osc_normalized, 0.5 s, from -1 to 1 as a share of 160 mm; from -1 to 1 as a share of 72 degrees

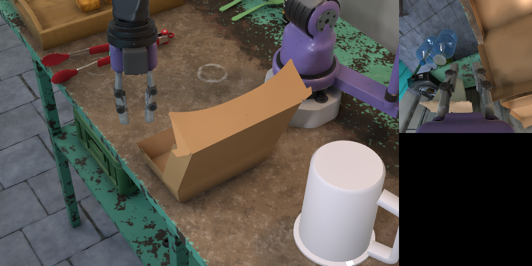R 371 -42 191, 15 12 -98, -80 60 -4, 26. Camera 833 531 839, -52 -50 -69, -69 73 -1

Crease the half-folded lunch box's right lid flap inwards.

[0.032, 0.075, -0.474, 0.134, 0.042, 0.401, 0.65]
